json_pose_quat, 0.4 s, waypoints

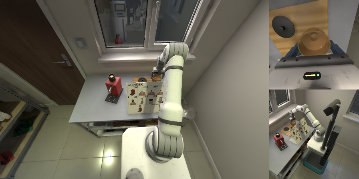R 682 -133 923, -1 0 -100, -7 -100 0, 103. Base. Camera -1 146 1600, 62 -3 -78, -5 -100 0
{"arm": {"position": [0.682, -0.133, 0.923], "rotation": [0.001, 0.999, -0.035, -0.003], "gripper": 0.103}, "base": [0.000, 0.000, 0.000]}

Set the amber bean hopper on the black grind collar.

{"arm": {"position": [0.677, -0.109, 1.007], "rotation": [0.001, 0.999, -0.035, -0.001], "gripper": 0.099}}
